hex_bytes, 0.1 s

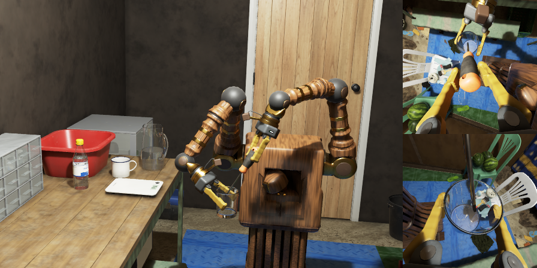R 111 644 1621, 75 53 -39, -47 0 -88, 83. L 193 485 1646, -39 91 -10, -25 0 97, 33. Camera 1522, 1 24 97, 100 -3 0

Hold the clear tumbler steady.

8008008008008008004537F37FF8947F68027FBFFF
